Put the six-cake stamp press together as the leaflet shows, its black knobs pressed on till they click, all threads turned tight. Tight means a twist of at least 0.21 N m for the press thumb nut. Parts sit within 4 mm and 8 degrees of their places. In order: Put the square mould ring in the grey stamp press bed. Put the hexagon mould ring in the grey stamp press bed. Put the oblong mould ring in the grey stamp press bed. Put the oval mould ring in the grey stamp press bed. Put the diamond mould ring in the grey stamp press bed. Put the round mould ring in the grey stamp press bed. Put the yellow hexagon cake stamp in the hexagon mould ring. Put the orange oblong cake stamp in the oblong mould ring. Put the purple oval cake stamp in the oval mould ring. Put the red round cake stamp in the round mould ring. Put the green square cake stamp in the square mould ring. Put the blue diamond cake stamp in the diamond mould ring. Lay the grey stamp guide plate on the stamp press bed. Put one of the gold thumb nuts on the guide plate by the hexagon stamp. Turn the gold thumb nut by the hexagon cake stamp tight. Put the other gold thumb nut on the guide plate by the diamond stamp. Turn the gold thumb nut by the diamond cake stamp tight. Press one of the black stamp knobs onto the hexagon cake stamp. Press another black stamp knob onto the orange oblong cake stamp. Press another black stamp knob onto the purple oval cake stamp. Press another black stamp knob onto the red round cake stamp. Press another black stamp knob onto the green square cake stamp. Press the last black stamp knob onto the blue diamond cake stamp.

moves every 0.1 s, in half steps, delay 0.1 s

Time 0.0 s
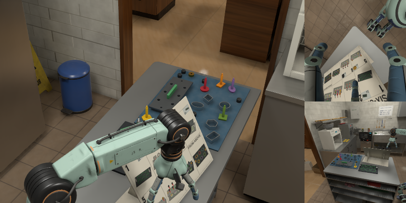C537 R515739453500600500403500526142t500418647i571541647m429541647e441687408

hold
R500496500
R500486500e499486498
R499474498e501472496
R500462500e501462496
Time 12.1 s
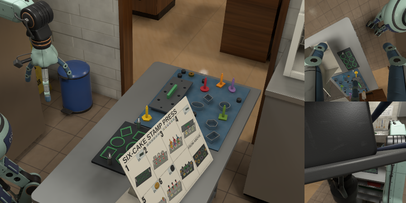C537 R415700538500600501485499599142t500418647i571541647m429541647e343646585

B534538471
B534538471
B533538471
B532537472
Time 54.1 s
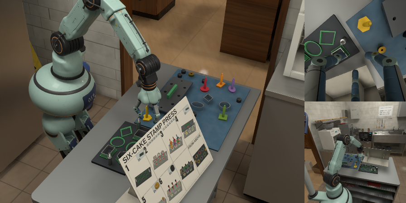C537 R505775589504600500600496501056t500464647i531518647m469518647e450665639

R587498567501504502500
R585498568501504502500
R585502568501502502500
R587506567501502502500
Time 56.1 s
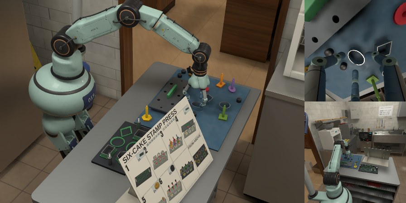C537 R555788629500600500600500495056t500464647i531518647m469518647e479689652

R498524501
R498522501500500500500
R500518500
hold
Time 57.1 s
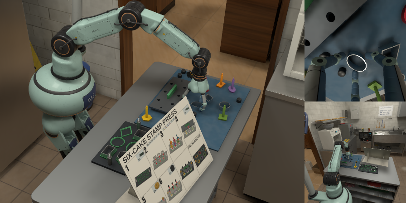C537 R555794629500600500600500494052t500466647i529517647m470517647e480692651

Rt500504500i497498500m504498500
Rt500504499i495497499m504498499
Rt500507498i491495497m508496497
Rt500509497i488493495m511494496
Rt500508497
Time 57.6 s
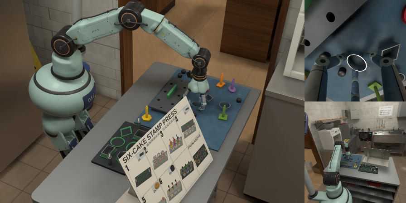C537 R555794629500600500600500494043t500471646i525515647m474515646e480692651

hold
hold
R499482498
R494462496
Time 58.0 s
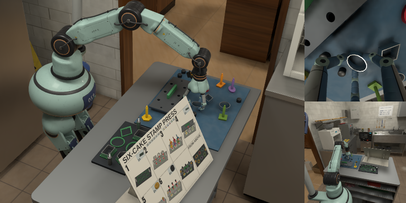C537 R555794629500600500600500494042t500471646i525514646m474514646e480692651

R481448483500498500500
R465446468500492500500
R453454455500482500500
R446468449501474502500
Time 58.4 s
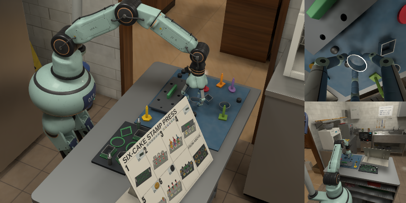C537 R549782624500600500600500499042t500471646i525514646m474514646e473682649

R448478448501468502500
R451486449500464500500
R452490453500464500500
R451492451499464503500
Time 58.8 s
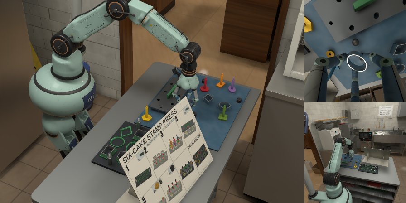C537 R540778614500600501598500520042t500471646i525514646m474514646e468678646

R452494453499466503500
R452496453500466500500
R449498452500464500500
R449498452501464502500
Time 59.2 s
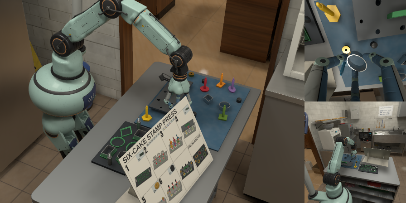C537 R528777602500600501587500549042t500471646i525515646m474514646e461673641

R452500453501464502500m511496497
R452500453500464500500
R451500451498464501500
R449502452499466503500
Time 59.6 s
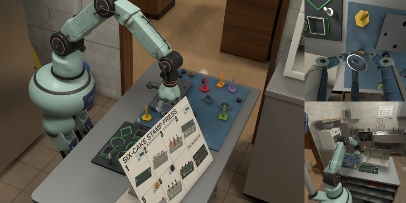C537 R517777591500600501571499571042t500471646i525514646m474514646e456671637

R451504451501466502500
R451506451500464500500
R452506453500464500500
R450506454499464503500
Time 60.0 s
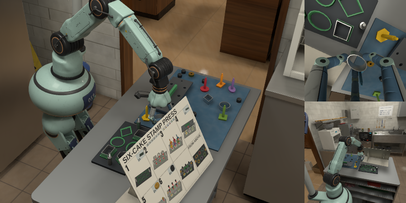C537 R508778582499600501552499585042t500471646i525514646m474514646e453671633

R452508453499466503500
R451508451500466500500
R446512447500468500500
R440516445498472501500
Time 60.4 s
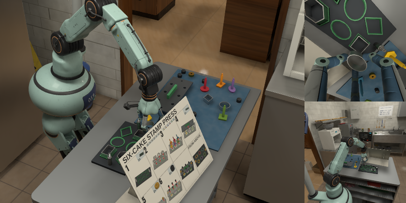C537 R497779571499600501528499596042t500471646i525514646m474514646e449672628

R446518447498482501500
R453518455
R468518469501498502500
R481518481
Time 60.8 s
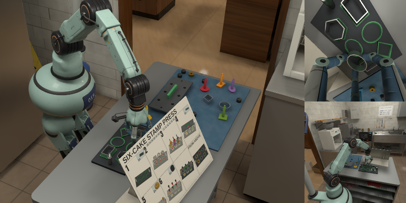C537 R485783560499600500514500599042t500471646i525514646m474514646e445674621

R492510490
hold
R500500500
hold
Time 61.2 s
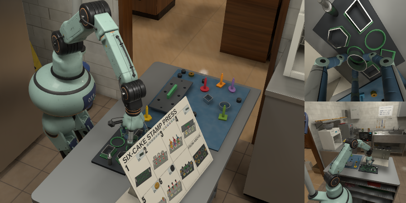C537 R483785557498600501514500599042t500471646i525514646m474514646e445676619

hold
R500502500
R500506500499502498500
R500510500
R500510500500502500500
R500510500500502500500
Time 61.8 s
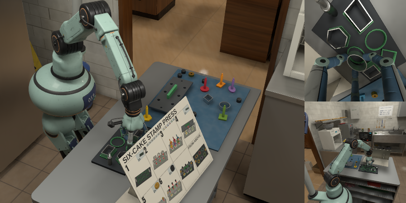C537 R483787557499600501515500599042t500471646i525514646m474514646e445677618

R500510500i488495496m511497496
R500510500
R500510500
R500510500
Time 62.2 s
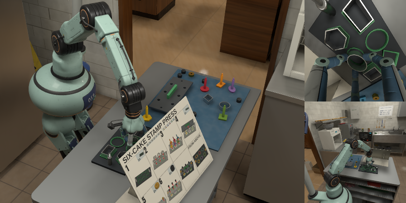C537 R483789557499600501515500599042t500472646i525515646m475515646e445677618

R500508500
R500508500
R500510500
R500512500
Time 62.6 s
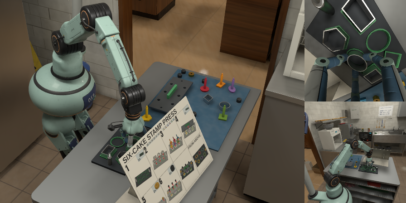C537 R483791557499600501515500599042t500472646i525515646m475515646e446678617

R500510500
R498508501
hold
R500500500
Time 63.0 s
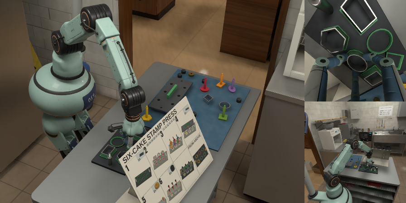C537 R483792557499600501515500599042t500472646i525515646m475515646e446679617

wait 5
R500500500t500504499i491496497m508497498
R500498500t500501499i497499499m503499499
Rt500499500i501501500m499501500
R500496500t500497500i503502500m497502500
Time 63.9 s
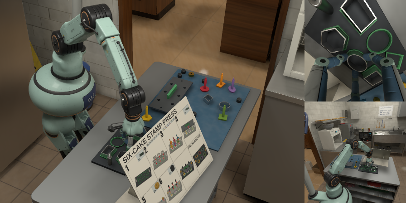C537 R483792557499600501515500599044t500471646i526515647m474515646e446679617

R500480500t500496500m497502500
R501464502t500497500i502501500
R510450509t500498500i502501500
R524442519t500498500
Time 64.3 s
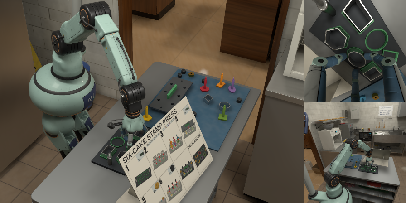C537 R483785558499600500515500599051t500467646i529517647m471517646e445675620

R536436530t500498501
R542436536m499500501
R542446534
R533460527
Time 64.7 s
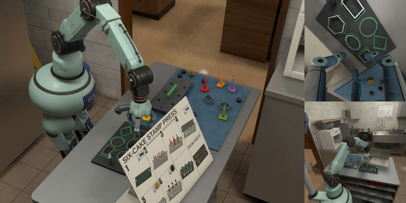C537 R492772565499600500515500599053t500465647i530518647m470517647e445670627

R518478515502502499500
hold
hold
hold
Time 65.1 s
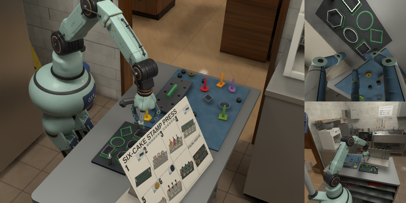C537 R494769567499600501516499599053t500465647i530518647m470517647e446669628

hold
B500504500
B501511500
B502519500
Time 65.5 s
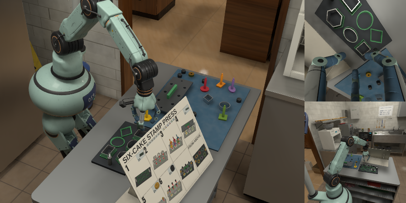C537 R494769568499600501516499599053t500465647i530518647m470517647e446669630

B503526500
B504530500
B504531500
B504531500
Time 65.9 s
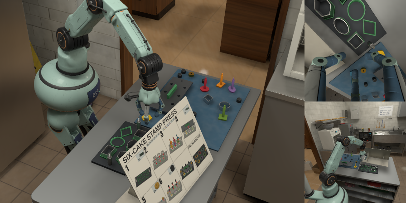C537 R500769580499600501516499599053t500465647i530518647m470517647e451669641

B503528500
B502523499
B502516499
B501509500
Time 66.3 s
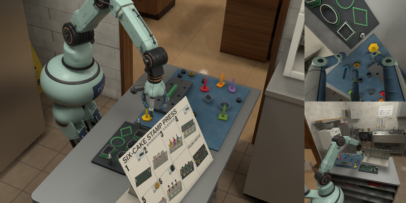C537 R504769590499600501516500599053t500465647i530518647m470517647e456669651

hold
hold
hold
hold
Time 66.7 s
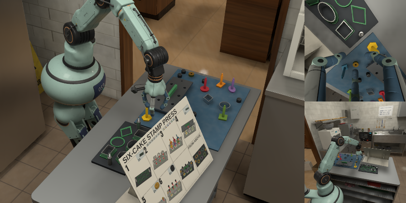C537 R504769590499600501516499599053t500465647i530518647m470517647e456669651

hold
R512490509
R524482519
R539486533500502500500
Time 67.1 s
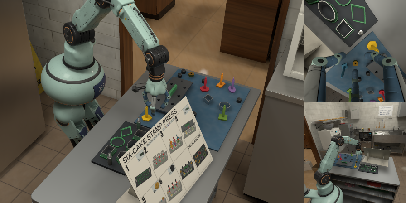C537 R507767592499600501516499599053t500465647i530518647m470517647e456669653

R554496545500504500500
R568504555500506500500
R574508561500510500500
R577512564499512498500
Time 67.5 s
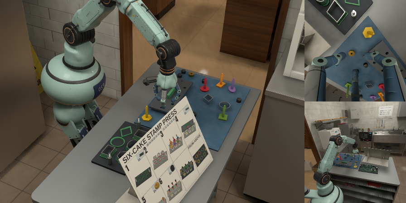C537 R520767604499600500521500598053t500465647i530518647m470517647e462670657

R577516564499514498500
R577520562502514499500
R579520562501512497500
R579522563499512498500
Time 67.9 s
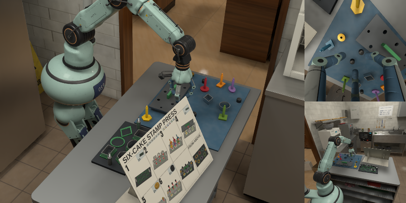C537 R537771618499600500531500595053t500465647i530518647m470517647e471674662

R577524564499512498500
R575526563499512498500
R574526561499514498500
R574528559501512497500
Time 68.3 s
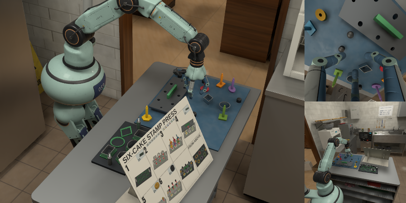C537 R552776630499600499539501592053t500465647i530518647m470517647e478680666

R568532557501508497500
R559530547
R547528537500502500500
R529524524
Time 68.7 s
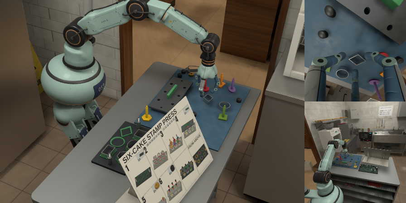C537 R567783643499600500544501590053t500465647i530518647m470517647e489692671

R517520513
R508512506
hold
R500500500
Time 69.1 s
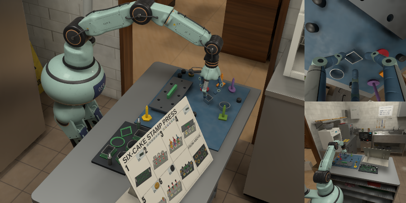C537 R569786645500600500544500590053t500465647i530518647m470517647e491695671

hold
hold
R499510498
R499520498
R499526498
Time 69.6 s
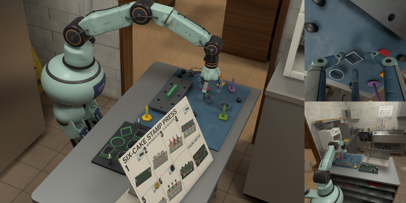C537 R569788644500600500544500590053t500465647i530518647m470517647e491696671

R499526498
R499522498499500498500
R500518500
R500510500
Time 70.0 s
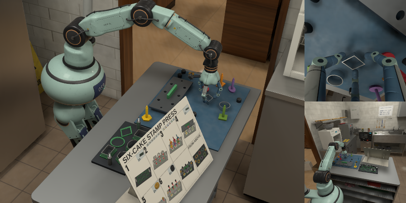C537 R569793644500600500544500590053t500465647i530518647m470517647e492698671

hold
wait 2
Rt500512500i490494500m511494500
hold
Rt500513500i490494500m512493500
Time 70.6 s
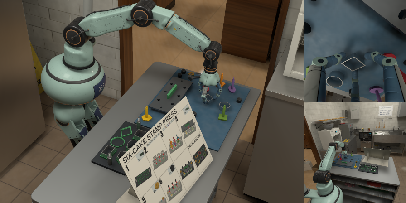C537 R569793644500600500544500590044t500470647i526515647m474515647e492698671

Rt500501499i499499499m503497498
Rt500504497i498499498m506493496
Rt500507495i495497496m510490493
Rt500509496i494496497
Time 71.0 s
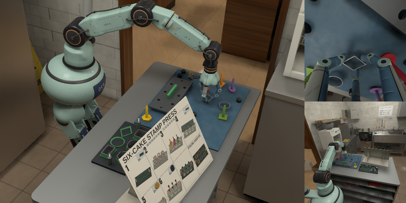C537 R569793644500600500544500590037t500472647i521512646m477516647e492698671

Ri495497498m508491496
hold
Rt500506498i499500500m504493498
hold
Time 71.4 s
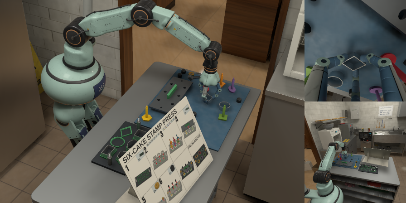C537 R569793644500600500544500590035t500472646i519511645m477515646e492698671

R500490500m504492497
R498472501
R487454494
R470444481500502500500
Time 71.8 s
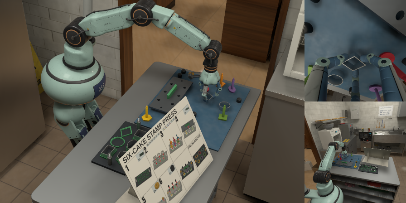C537 R568790644500600500544500590036t500472646i520512645m476515646e490694671

R448444467501504502500
R430448457501508502500i499499499m506492497
R417454451500510500500t500507498i498498499m507491497
R414464447500512500500t500508497i497498498m508490496
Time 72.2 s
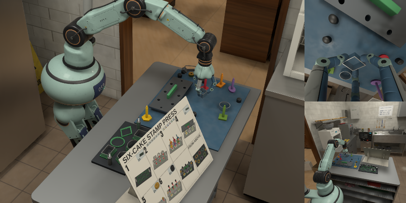C537 R558779637500600500547500588036t500472646i519511645m476515646e483684669

R411472446499514503500m509490496
R411476444499516503500
R410478442499516503500
R408482443499516503500
